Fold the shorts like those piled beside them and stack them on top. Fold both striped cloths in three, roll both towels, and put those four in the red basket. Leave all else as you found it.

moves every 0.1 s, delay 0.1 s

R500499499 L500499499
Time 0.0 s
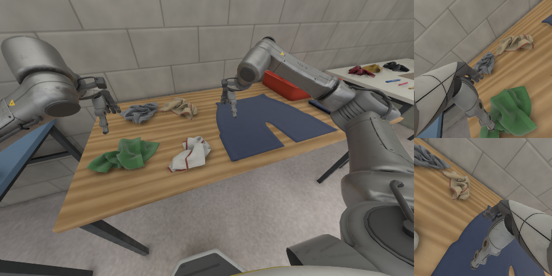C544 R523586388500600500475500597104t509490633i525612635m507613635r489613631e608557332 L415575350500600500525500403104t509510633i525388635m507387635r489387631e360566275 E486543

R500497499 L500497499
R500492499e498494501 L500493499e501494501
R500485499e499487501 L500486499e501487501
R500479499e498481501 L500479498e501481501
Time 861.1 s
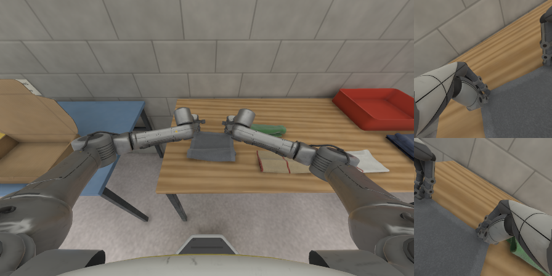C549 R529654396486599502497498600000t518549633i526554636m506546631r489551631e602603307 L484655399514599501497502400000t518456632i526445636m506446635r489445631e406596317 E500549

Rt503530484 Lt503487495i498508496m500504498
Rt503530484 Lt500498499i498503499m500501500
Rt503530484 Lt499504501i497498501m500499500
Rt503530484 Lt499504501
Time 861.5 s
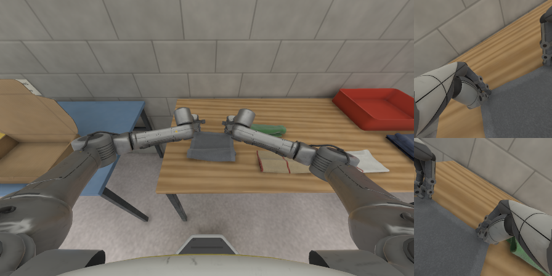C549 R529654396486599502497498600000t518549633i526554636m506546631r489551631e602603307 L484655399514599501497502400000t518452631i528446636m507447635r489445631e406596317 E500549

Rt503530484
Rt503530484
Rt503530484
Rt503530484
Rt503530484
Rt503530484 Li499502499
Rt503530484
Rt503530484
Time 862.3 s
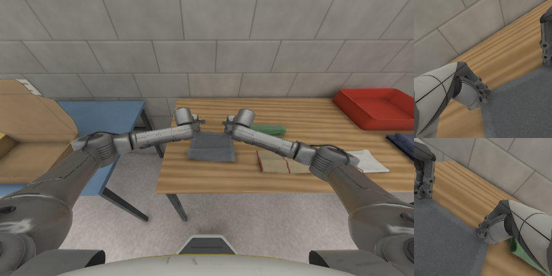C549 R529654396486599502497498600000t518549633i526554636m506546631r489551631e602603307 L484655399514599501497502400000t518455632i526445636m507447634r489445631e406596317 E500549

Rt503530484
Rt503530484
Rt503530484 Lt500500501
Rt503530484
Rt503530484
Rt503530484
Rt503530484
Rt503530484
Rt503530484
Rt503530484
R499499498t503528485i494480490m500499499r500501500 Lt500501500i500501500m500499500r500499500
R499499497t500512494i497492496m500508502r500508501 L500500498t499508501i502494501m500493501r499493501
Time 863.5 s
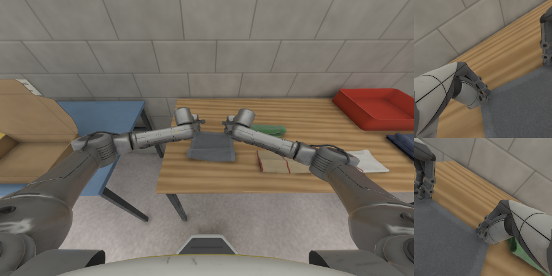C549 R529654396486599502497498600000t518549633i526554636m506546631r489551631e602603307 L484655399514599501497502400000t518454633i526444636m507447635r489445631e406596317 E500549

R500500495t497489500i499509499m501520504r500514501 L500500496t497516501i501487501m500489501r500488500
R500500494t496478502i499514499m501522504r500517500 L500500495t497518501i500488499m500486500r500484500
R500500494i500514500m501517503 L499500496i500487499m500487500
R500500495t498487501i500512501m500512501r500509499 L499501496i498492499m500490500r500493500
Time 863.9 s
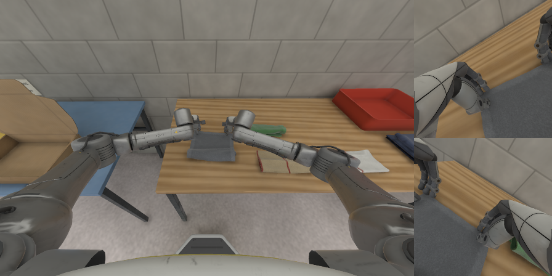C549 R529655394486599502497498600014t516535634i525565635m507566635r489567632e603603307 L484655398514599502497502400021t515470634i527433636m507434635r489430631e406597316 E500549

R500501495r500506500 L500501496t500501500r500497500
R500501494 L500501496
R500501495 L500501496t500499501
R500503497e500498501 L499503497
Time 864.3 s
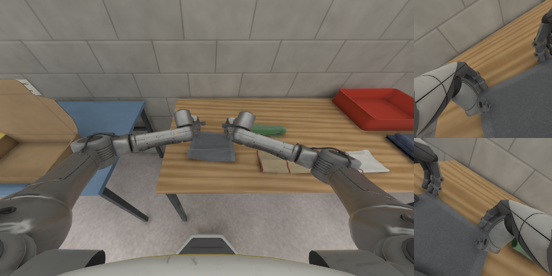C549 R529655392486599502497498600030t515528634i525573636m507574635r489574631e603604306 L484656397514599501497502400031t515473634i525426636m507426635r489426631e405597316 E500549

R500505498e498499502 L500505499
R500506499 L500506500
R500506499 L500506499
R500506499 L500506499
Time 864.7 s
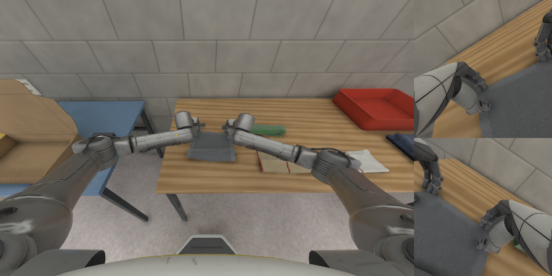C549 R529658392486599502498498600030t515528634i525573636m507574635r489574631e603604305 L484658397514599501497502400030t515473635i525426636m507426635r489426631e406599315 E500549

R499505499 L500505499
hold
hold
Rt500501500i500497499m499499500r500499500 Lt500498500i500502500r500501500
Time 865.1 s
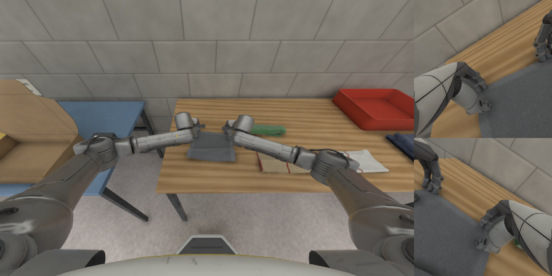C549 R529659393486599502497498600030t515528634i525573636m507574635r489574631e603605306 L484659397514599502497502400030t515472634i525426636m507426635r489426631e406600315 E500549

R500502499t501504500i500494499m499496500r500495500 Lt501495500i500505500m500504501r500505500
Rt501505500i500494500m500495500 Lt501494500i500506500
Rr500495500 Lt501494500i500506500m500505500r500505500
Rt501504500i500496500m500496500r500495500 Lt501494500i500506500m500506500r500505500
Ri500495500m500496500r500495500 Lt501494500i500506500r500505500
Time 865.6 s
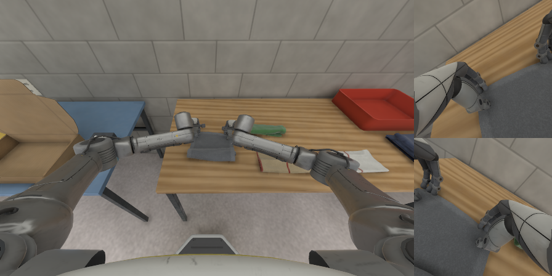C549 R529659393486599502497498600021t515531634i525567636m507570635r489570631e603605306 L484659397514599502497502400021t515468635i525432636m507430635r489431631e406600315 E500549

Rt501504500i500495500m500496500r500495500 Lt501494500i500506500m500505500r500505500
Rt501504500i500495500m500496500r500495500 Lt501494500i500506500m500505500r500505500
Rt501504500i500494500m500496501r500495500 Lt501494499i500506499m500505500r500505500
Rt501505500i500494500m500496501r500495500 Lt501493499i499507499m500505500r500505500
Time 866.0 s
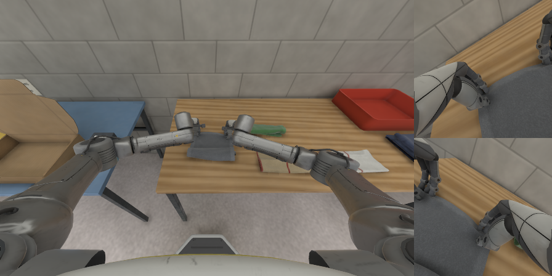C549 R529659393486599502497498600013t516534634i525562636m507565635r489563631e603605306 L484659397514599502497502400009t516463635i525439636m507436635r489437632e406600315 E500549

Rt501505500i500494500m500496501r500495500 Lt501493499i499506499m500505500r500506500
Rt501505500i500494499m500495500r500495500 Lt500498499m500505500r500506500
Rt501506500i500494499m500495500r500494500 Li500506499m500505500r500506500
Rt501507500m500495500r500494500 Li500502499m500506500r500505500
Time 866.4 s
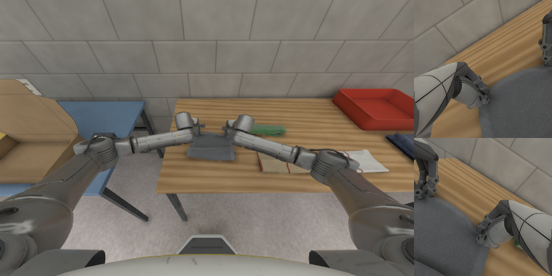C549 R529659393486599502497498600004t516537635i525556636m507560635r489557632e603605306 L484659397514599502497502400003t516461635i525443636m507441636r489444632e406600315 E500549

Rt500502499m500495500 Lm499506500
Rm500494500 Lt501492498i498505498m499501499
Rt501510498i498496499m500498499 Lt503477493i497511496m499504497
Rt503524493i496490496m499496497 Lt504464485i495517492m499508495
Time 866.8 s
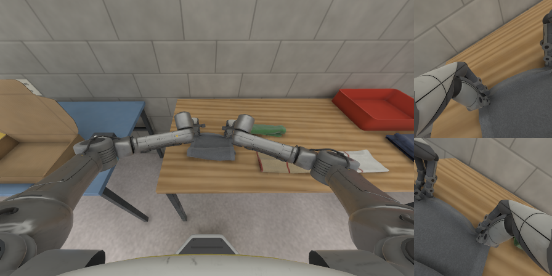C549 R529659393486599502497498600002t516536635i526554636m507555636r489552632e603605306 L484659397514599502497502400002t516465635i525446635m506446636r489448632e406600315 E500549

Rt505537485i495483492m499493495 Lt505460482i495520491m499510495
Rt506542480i494479490m499489494 Lt505461482
Rt506541480 Lt505462482
Rt505541480i495479490 Lt505462482i494522490m501510495
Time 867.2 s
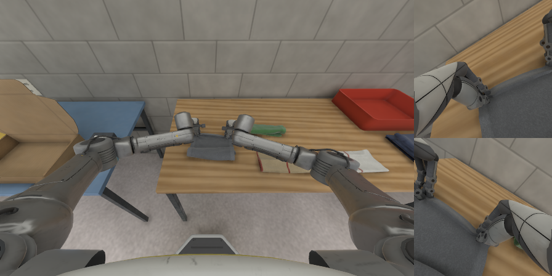C549 R529659393486599502497498600000t516538636i524554636m507555635r489551632e603605306 L484659397514599502496502400000t516462635i526446636m505445635r489448632e406600316 E500549

Rt505541481 Lt505462482
Rt505541481 L499504498t505462482
Rt505541481 Lt505462482
Rt505540481 Lt505462482
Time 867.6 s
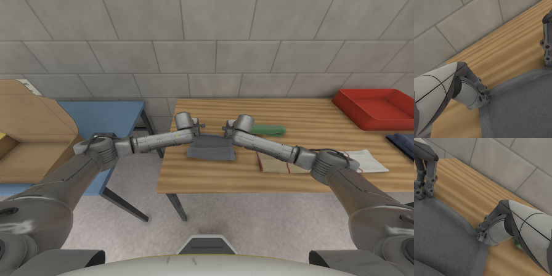C549 R529659393486599502497498600000t517539635i526555636m507555635r489551632e603605306 L484659397514599502496502400000t517461635i525445636m507446635r489448632e406600315 E500549

Rt505540480 Lt505462482i494522489
Rt505540480 Lt505462482
R500504500t505540480 Lt505462482
Rt505540480 L500504499t505462482
Rt505540480 Lt505463482
Rt505540480 Lt505463482
Rt505540480 Lt505463482
Rt505540480 Lt505463482
Rt505540480 Lt505463482
Rt505540480 Lt505463482
Rt505540480 Lt505463482
Rt505540480 Lt505463482
Rt505540480 Lt505463482
R500503499t505540480 Lt505463482
R500496498t505540480 L499496498t505463482
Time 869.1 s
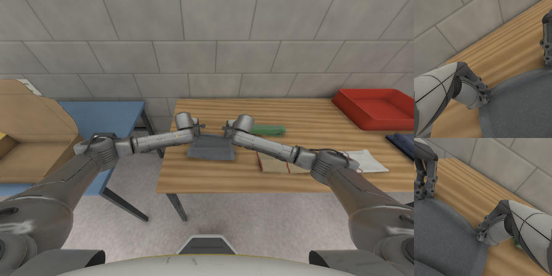C549 R529659393486599502497498600000t517540635i526555636m507555635r489551632e603605306 L484659397514599502497502400000t517460635i527445636m507446635r489448632e406600316 E500549

R500487498t505540480 L499487496t505463482e495491503
R500479498t505540480 L499479495t505463482
R500473496t505540480 L499474494t505463482
R501471495t505540480 L500471492t505463482
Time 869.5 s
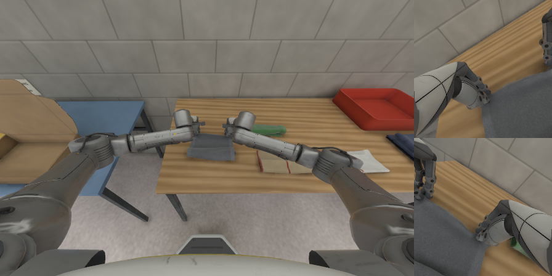C549 R529654392486599502498498600000t517540635i526555636m507556635r489551632e604603305 L483654395514599502497502400000t517460635i527445636m508446635r489448632e404597315 E500549

R500468495t505540480 L500468491t505463482
R500466495t505540480e506483507 L499467491t505463482
R500466495t505540480e507482507 L499467491500500500500t505463482
R500466495501500500500t505540480e506483507 L499466491501500500500t505463482
